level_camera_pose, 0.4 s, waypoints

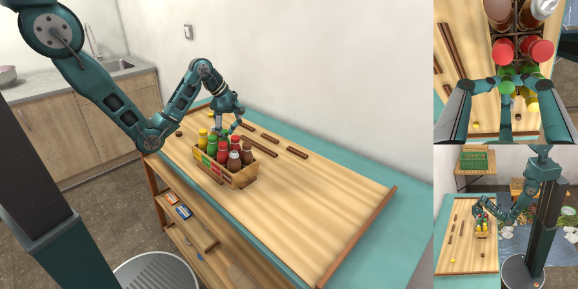R 12 437 714, 0 100 0, -100 0 -8, 23, tips 0 -18 150, 17 10 151, -19 11 151. Base. Camera 577, -2 57 82, 100 4 0
R503609428500600500400500492023t500500500i500500500m500500500 B500500500

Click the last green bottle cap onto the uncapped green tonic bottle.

R503608428500600500400500492044t500541468i453473450m548472449
